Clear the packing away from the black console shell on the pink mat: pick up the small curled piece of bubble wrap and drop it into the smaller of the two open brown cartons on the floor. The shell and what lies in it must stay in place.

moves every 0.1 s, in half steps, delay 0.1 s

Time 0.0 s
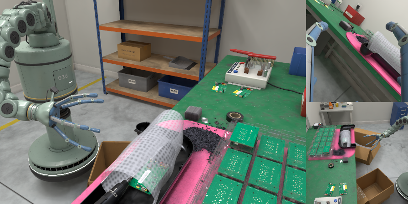C528 R449613429599514494491528404182t500400692i595469692m559581692r441581692l405469692e362559460

hold
R504496497503500504500t500506500i494502500m497495500r503495500l506502500
R507494495505502507500t500512500i489504500m493491500r507491500l511504500
R515486490509502512500t500511500i489503500m493491500r507491500l511503500
R524482486514504519500t500508500i490503500m494491500r506491500l510503500
R531474481515506527500t500505500i490503500m494491500r506491500l510503500
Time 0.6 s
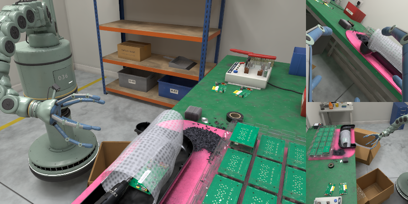C528 R451611427598520494488532406163t500412692i583473692m551571692r449571692l417473692e363554460

R537464482515506531500t500505500i490503500m494491500r506491500l510503500
R544460483515506536500t500506500i490503500m494491500r506491500l510503500
R550454484513508539500t500508500i491503500m494492500r506492500l509503500
R555450492508510539500t500508500i496501500m498497500r502497500l504501500
R558444498504510539500t500509500i497501500m498498500r502498500l503501500
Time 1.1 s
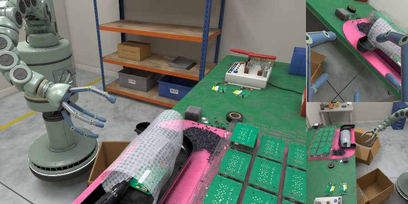C528 R462603423587548493472538412132t500424692i567478692m541557692r459557692l433478692e376531461

R563440505498512537500t500502500i492502500m495493500r505493500l508502500
R565442511491514536500t500514500i472509498m483476498r517476498l528509498
R566442516484516532500t500502500i501500500m501501500r499501500l499500500
R565446522479516530500
R564450524475518525500
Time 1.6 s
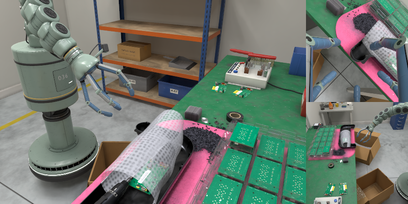C528 R477590424567572480452521415110t500434692i556482692m535548692r465548692l444482692e399507475

R563458523472520521500
R557466520471520516500
R556476519471520511500
R550484509470520509500
R544494504472518505500
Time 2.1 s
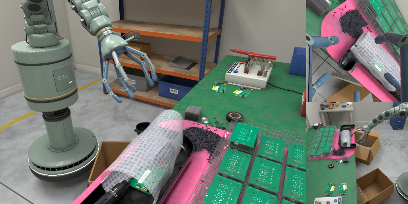C528 R489581427551573455438495421125t500431692i565479692m540555692r460555692l435479692e420499499

R539502499476516503500
R535510494477516501500
R530516487475516500500
R524518481479514497500
R519512478486508497500
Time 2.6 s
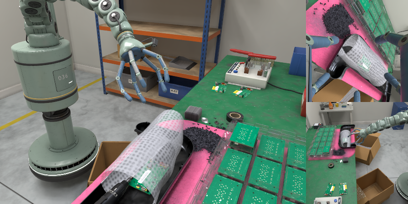C528 R499581425540563433429475435125t500431692i565479692m540555692r460555692l435479692e429511507

R510508482492504498500
hold
hold
R496500498
hold
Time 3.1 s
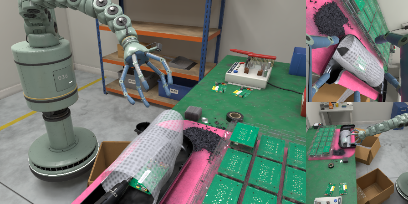C528 R501583422538557427426472439125t500431692i565479692m540555692r460555692l435479692e430519505

hold
R501502498t500501500
R503508490t500505500i496501500m498497500r502497500l504501500e510500494
R508516482
R516528468t500504500i496501500m497497500r503497500l504501500
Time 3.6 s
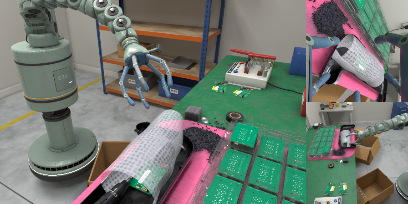C528 R502583421538557427425472439123t500433692i564479692m540555692r460555692l436479692e430519504

R521534457i496501500m497496500r503496500l504501500
R522538455i496501500l504501500
R521532459t500502500i496501500m497496500r503496500l504501500
R517526466t500503500i496501500m497496500r503496500l504501500
R512520475t500503500i496501500m497496500r503496500l504501500
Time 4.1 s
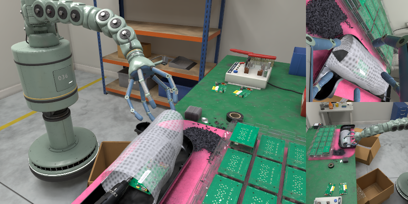C528 R506592411537558428426472439111t500437692i558481692m536549692r464549692l442481692e433532494

R512514479t500503500i495501500m497496500r503496500l505501500
R510512482t500503500i495501500m497496500r503496500l505501500
R504512489498502499500t500504500i495501500m497496500r503496500l505502500
Rt500504500i495502500m497496500r503496500l505502500
Rt500505500i495502500m497496500r503496500l505502500
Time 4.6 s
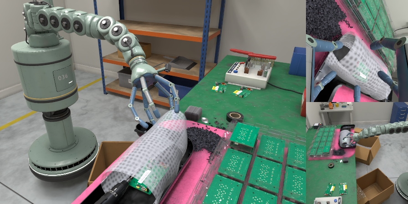C528 R508596406537558427425472440095t500443692i550484692m531542692r469542692l450484692e436540491

Rt500505500i495502500m497496500r503496500l505502500
Rt500505500i495502500m497496500r503496500l505502500
Rt500505500i495502500m497496500r503496500l505502500
Rt500505500i495502500m497496500r503496500l505502500
Rt500505500i495502500m497496500r503496500l505502500
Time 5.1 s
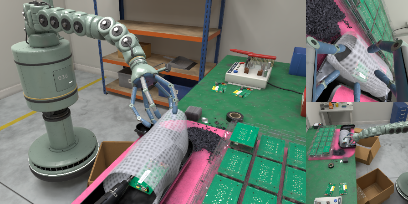C528 R509596406537557427425472440081t500451692i543486692m527537692r473537692l457486692e436541491

Rt500505500i495502500m497495500r503496500l505502500
Rt500506500i495502500m497495500r503495500l505502500
Rt500506500i494502500m497495500r503495500l505502500
Rt500506500i494502500m497495500r503495500l506502500
Rt500506500i494502500m497495500r503495500l506502500
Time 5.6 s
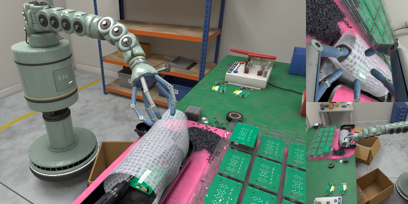C528 R509596405537557427425472440064t500460692i535489692m522530692r478530692l465489692e436541491

Rt500506500i494502500m497495500r503495500l506502500
Rt500506500i494502500m497495500r503495500l506502500
Rt500506500i494502500m497495500r503495500l506502500
Rt500506500i494502500m497495500r503495500l506502500
Rt500506500i494502500m497495500r503495500l506502500
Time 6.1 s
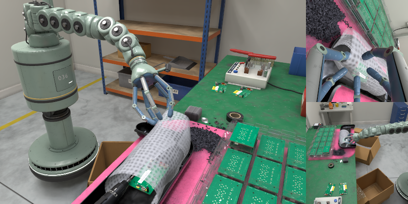C528 R509596405537557427425472440043t500471692i525492692m516522692r484522692l475492692e436541491

Rt500506500i494502500m496495500r504495500l506502500
Rt500506500i494502500m496495500r504495500l506502500
Rt500506499i493502499m496495499r504495499l507502499
Rt500506499i493502499m496495499r504495499l507502499
Rt500505500i493502499m496495499r504495499l507502499
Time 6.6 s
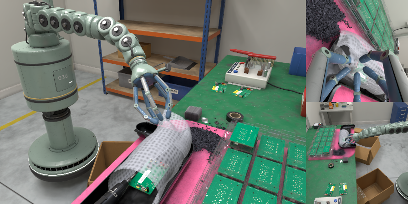C528 R509596405537557427425472440026t500481691i517494692m511515692r488516692l482494692e436541491

Rt500504500i494502499l507502499
Rt500505500i494502499m497496500r504495499l507502499
Rt500505500i494502500m497496500r504495500l508502499
Rt500505500m497495500l508503499
Rt500505500i492502499m496494499r504494499l509503498
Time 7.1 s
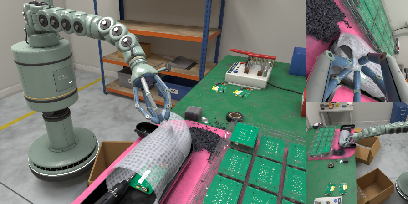C528 R509596405537557427425472440015t500488692i513496693m508511693r492512693l485495693e436541491

Rt500506500i491503498m495493499r505493499l505502498
Rt500506499i495502497m494492498
Rt500507499i495502497m494492498r504494499
Rt500503499m497496498r504494499
Rr504494499
